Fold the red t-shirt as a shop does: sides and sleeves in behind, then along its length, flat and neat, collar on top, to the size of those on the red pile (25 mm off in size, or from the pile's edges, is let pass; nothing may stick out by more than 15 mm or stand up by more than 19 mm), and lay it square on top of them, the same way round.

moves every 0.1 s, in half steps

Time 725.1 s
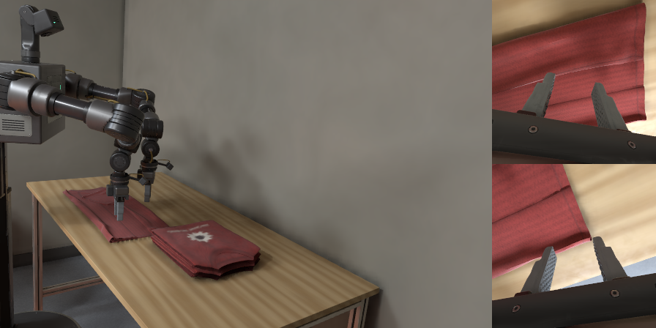C513 R399647625500600500544500410050e415551574 L415643671500600500514500401049e394549722

R504500522500494500500 L499500506 B500500489
R504500518500494500500 L499500506500498500500 B500500491
R503500515 L499500506 B500500493
R501498514500496500500 L499500506500498500500 B500500495
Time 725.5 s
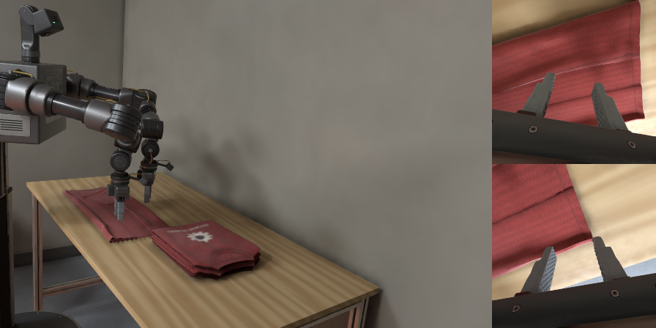C513 R399647626500600500545500411050e414551574 L415643669500600500512500401049e396549721

R502498513 L499500506 B500500496
R502500510500498500500 L498500508500498500500
R501500507 L499500506
R502500505500498500500 L497500505
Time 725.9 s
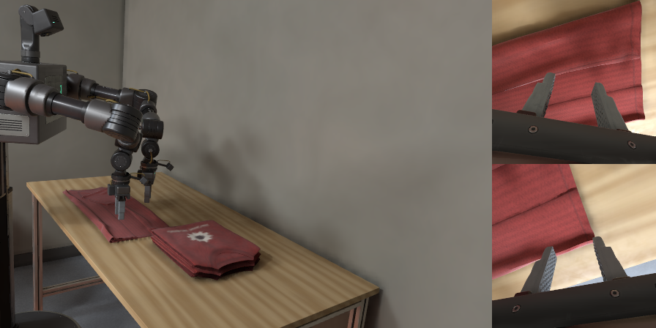C513 R399647627500600500546500411050e414551575 L415643670500600500513500401049e396549721

L498500504
R499500502 L498498504500498500500
R499500502
L500500500
hold
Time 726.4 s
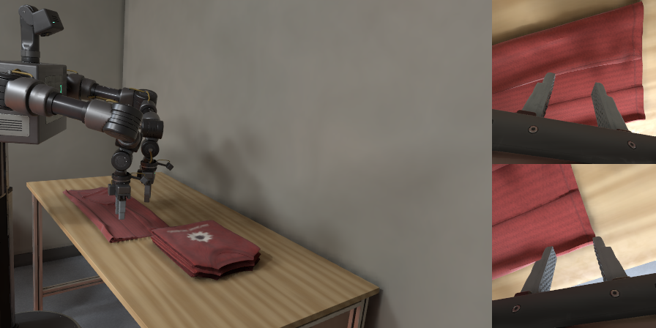C513 R399647628500600500547500411050e414551576 L415643671500600500514500401049e396549722

hold
hold
L504500497500496500500
R498500499500498500500 L510502494500492500500
R498500499500496500500 L518504487500488500500
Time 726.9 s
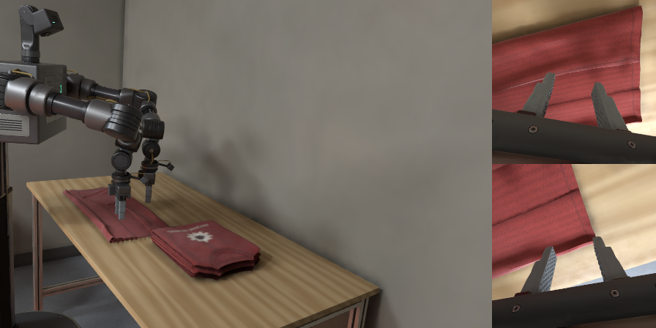C513 R399647628500600500547500412050e414551576 L416644670500600500517500402049e396549721

R498500499500494500500 L526506482500482500500
R496502498500492500500 L532506479500476500500
R496502498500490500500 L537508474500474500500
R495502497500490500500 L539510473501472498500
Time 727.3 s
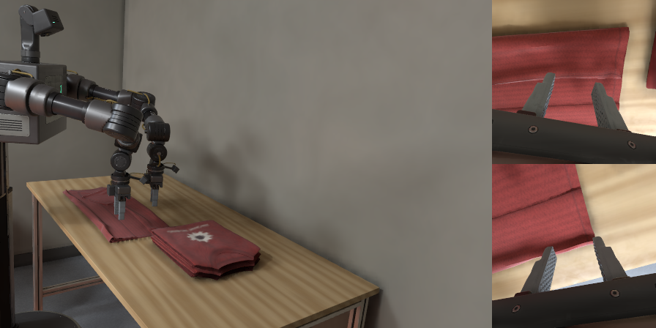C513 R398648628500600500553500415050e414551576 L424645665499600500534500406049e396551714

R496500500500490500500 L541510474501472498500
R496500500500490500500 L542508473501472498500
R496500498501490498500 L540508472501472498500
R496502498501492498500 L534508475498474499500
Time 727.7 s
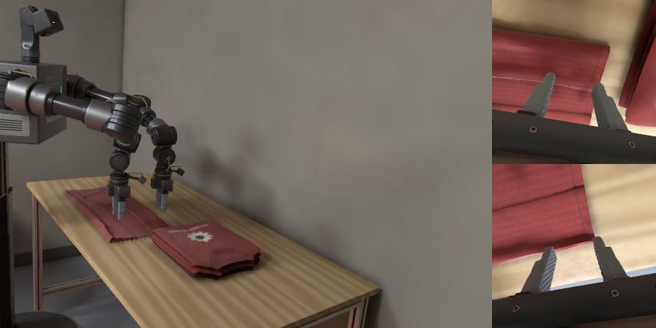C513 R398648627500600500559500419050e414551576 L432647659499600500553501415049e394554701

R496502498500494500500 L528506481498480499500
R497500501500496500500 L523504487501486498500
R497500501500496500500 L514502491501490498500
L506502497
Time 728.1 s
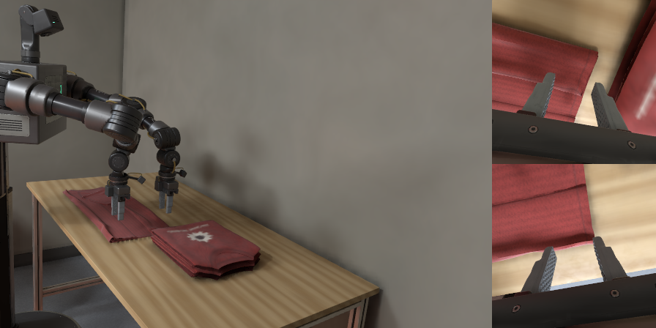C513 R397648627500600500561500421050e414551576 L436648656500600500561500421049e392556691

hold
hold
hold
R500504500 L500504500
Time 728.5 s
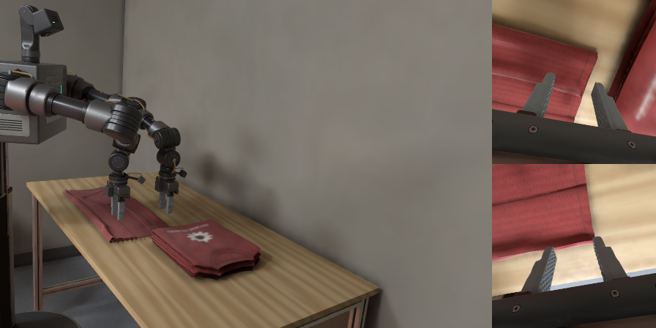C513 R397648627500600500562500421050e414552576 L436648656500600500561500421049e392556691

R500516500e500516500 L500516500e501516498
R500534500e500532500 L500534500e499534497
R500546500e500544500 L501546498e497544496
R502550501e500546500 L501548498e498546495
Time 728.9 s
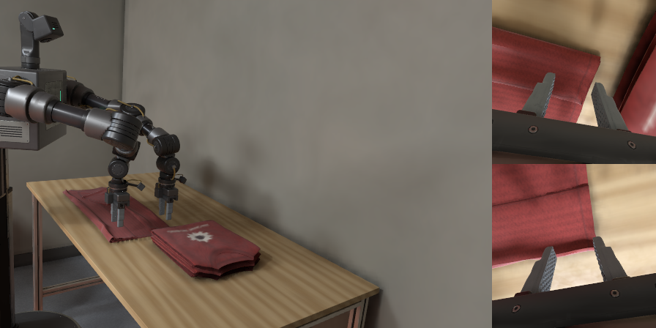C513 R397656627500600500561500421050e413558576 L436656656500600500561500421049e391562690

R500544500e500544500 L500544500e499544497
R500532500e501534498 L500532500e503534504
R500516500e501520498 L500516500e505520507
hold
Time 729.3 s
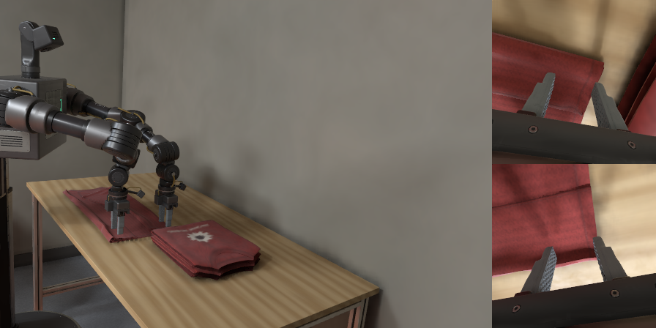C513 R397662627500600500561500421050e414565576 L437662656500600500561500421049e392569691

hold
R498500499 L497500501
hold
hold
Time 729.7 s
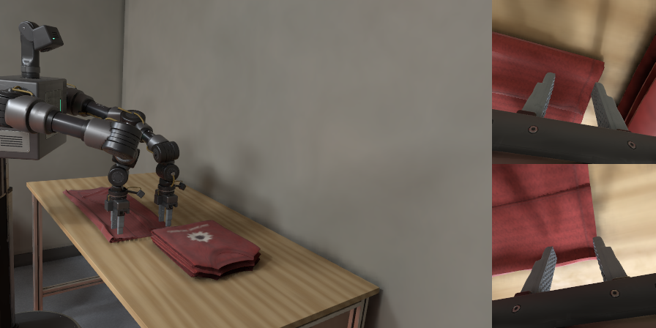C513 R397662627500600500561500421050e414565576 L436662656500600500561500421049e392569691

R500504500 L500504500
R499508502 L500510500
R499516502 L498516499
R500522500 L498522499
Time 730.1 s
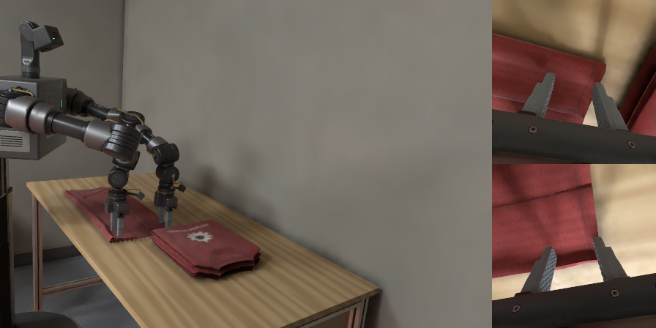C513 R397664627500600500561500421050e413567576 L436664656500600500561500421049e391571690

R501520498 L497520501
R500514500 L497514501
hold
hold
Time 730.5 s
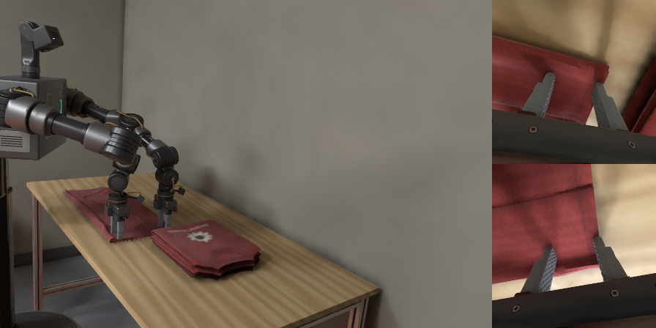C513 R397667627500600500562500421050e413569576 L436667656500600500561500421049e391573689

L500500500
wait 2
R500502500 L500502500
R500504500 L500504500
R500506500 L500504500
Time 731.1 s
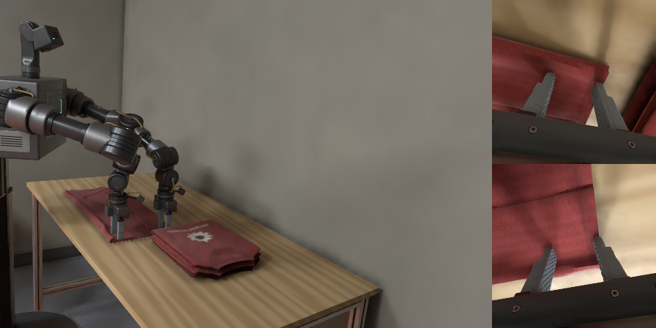C513 R397667627500600500561500421050e413569576 L436667656500600500561500421049e390573689

L500504500
R500504500 L500506500
R500506500 L500506500
hold
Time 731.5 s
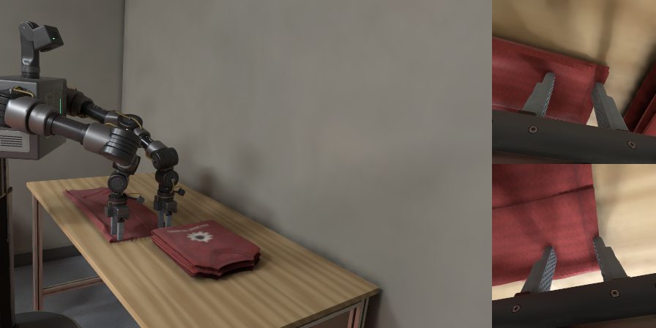C513 R397668627500600500561500421050e413570576 L436668656500600500561500421049e390574688

hold
L500506500
R500504500
hold
R500504500500500500497 L499506502500500500497
R499504502
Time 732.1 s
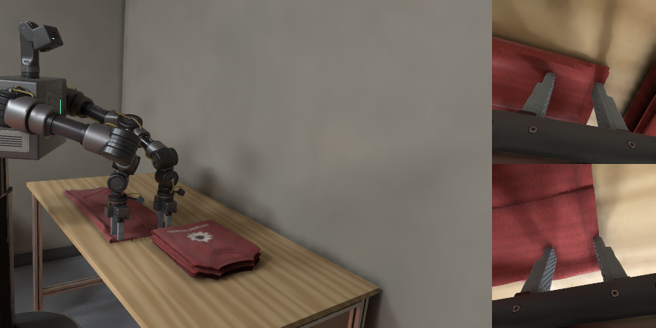C513 R397668627501600500561499421048e413570576 L436668656501600500561499421049e390574688

R498506504 L496506503
R495506504499500502497 L495506504501500503497
R495504504 L494504506
R495504504502500501497 L494506506502500501497
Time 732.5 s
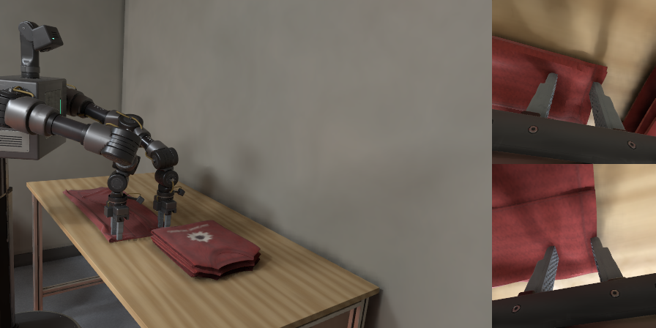C513 R397668628500600499561499421042e413570577 L435668657500600500561500421041e390574689

R494504506 L494506506
R494504506502500501497 L494506506500500500497
L496506507
R497506505499500502497 L496504507501500503497
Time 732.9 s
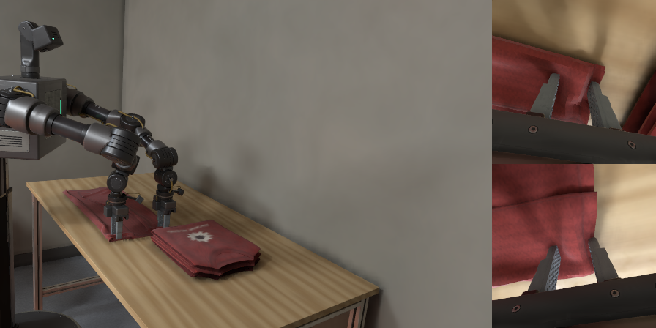C513 R396668628501600500561500421036e413570577 L435668658501600500561499421036e391574692

R494504506 L496506507
R494504506500500500497 L494506506502500501497
R494506506
R495504504502500501497 L494506506500500500497
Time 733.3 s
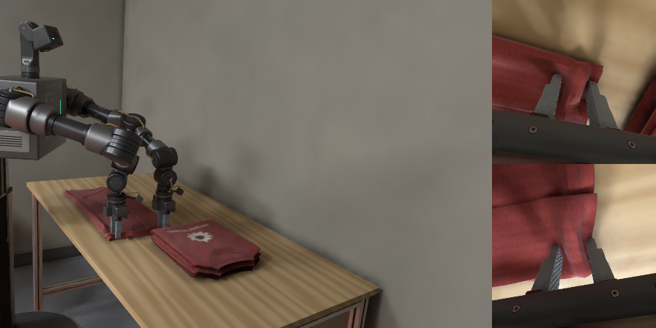C513 R395668629501600500561499421030e413571579 L434668658500600500561500421030e392573693

R495504504 L496506507
R495506504499500502497 L496506507499500502497
R495506504 L496504507
R495504504499500502497 L496506507502500501497
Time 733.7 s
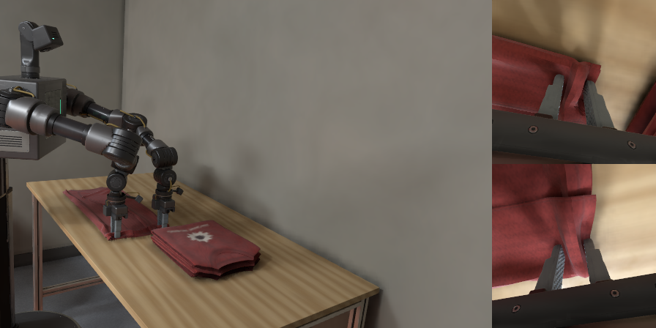C513 R395668630500600499561499421025e413571580 L434668659500600499561499421025e392573696

R494504506502500501500 L496506507
R494506506502500501497 L496506507502500501497
L496506507
R498504504500500500497 L497506505500500500497
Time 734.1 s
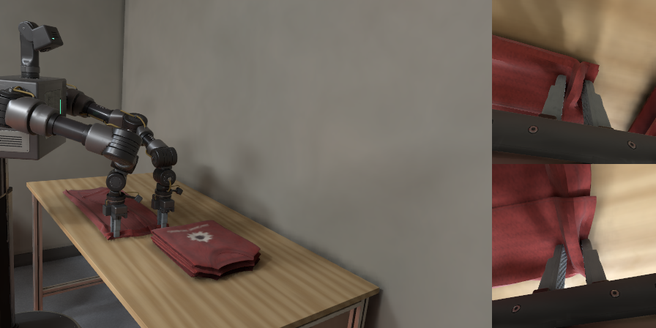C513 R394668631500600500561500421020e413571580 L433668660500600500561500421020e393573697

hold
R497506501499500502497 L498504504501500503497
R497506501
R497506501502500501497 L499506502502500501497
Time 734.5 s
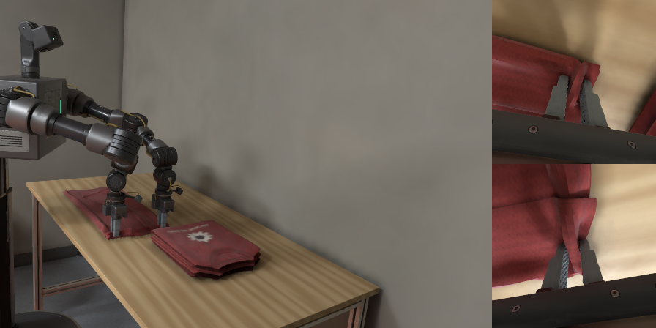C513 R394668631500600500561499421015e413571581 L433668660500600500561500421015e393573697

hold
R500504500500500500497 L499506502500500500497
hold
R499506502499500502497 L498506504500500500497
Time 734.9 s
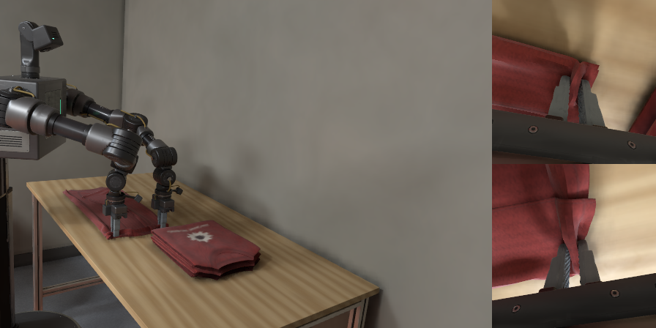C513 R394668631501600500561499421012e413571581 L433668660500600500561500421011e393573698

hold
R497506501502500501497 L499506502502500501497
hold
hold
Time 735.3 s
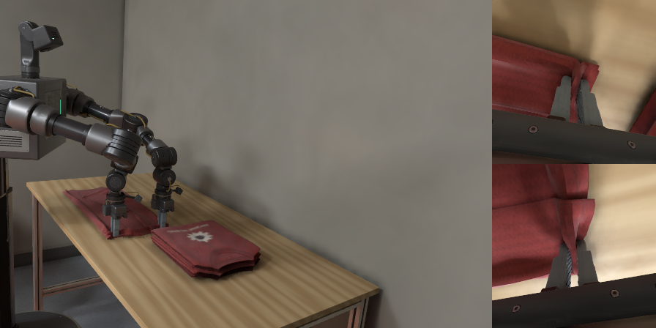C513 R394668631501600500561500421010e413571580 L433668660500600500561500421010e393573698

R500504500
R499504502499500502497 L499506502499500502497
R497506501 L499506502499500502506
L499506502500500500506
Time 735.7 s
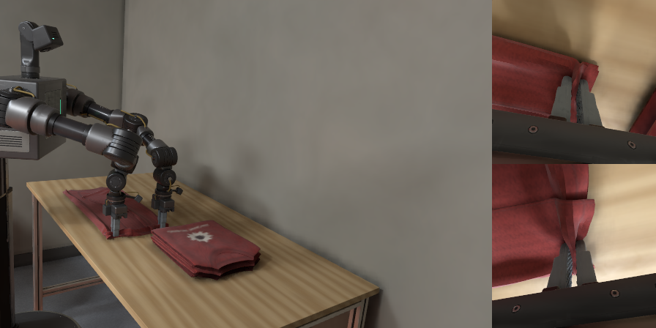C513 R394668631500600500561500421008e413571581 L433668660500600500561500421009e393573698

hold
L499506502502500501506
hold
hold
